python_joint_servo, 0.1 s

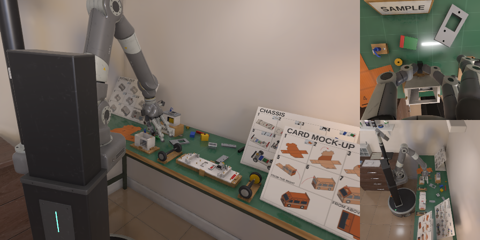R joints -2 13 -18 134 -8 29 99, 454 -129 69, 13 -11 -99, -52 -86 3, 8, tips 0 -17 175, 30 97 175, 0 14 177, -30 95 176. Torso joints 691. Base. Camera -641 -450 539, 93 15 -33, 19 -98 7
arm.servo_j([-0.029, 0.221, -0.315, 2.339, -0.141, 0.505, 1.720])
arm.gripper.move(0.008)
arm.move_thumb(0.000, -0.017, 0.175)
arm.move_index(0.030, 0.097, 0.175)
arm.move_middle(0.000, 0.014, 0.177)
arm.move_ring(-0.030, 0.095, 0.176)
torso.move(0.691)
base.move(0.000, 0.000, 0.000)

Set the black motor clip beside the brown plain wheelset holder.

arm.servo_j([-0.025, 0.205, -0.318, 2.340, -0.148, 0.517, 1.708])
arm.gripper.move(0.000)
arm.move_thumb(0.000, -0.001, 0.168)
arm.move_index(0.030, 0.095, 0.176)
arm.move_middle(0.000, -0.010, 0.166)
